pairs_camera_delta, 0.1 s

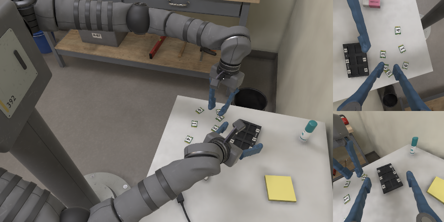R 234 84 791, 60 -14 79, 72 51 -47, 109. L 180 -10 884, -7 74 67, -72 -50 48, 28. Camera 1592, -5 -64 -77

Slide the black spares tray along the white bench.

R: position x=+5 y=+5 z=+7 rotation rx=+0.0 ry=+0.5 rz=+0.1 | L: position x=+5 y=+9 z=+5 rotation rx=+1.5 ry=+1.2 rz=+1.2
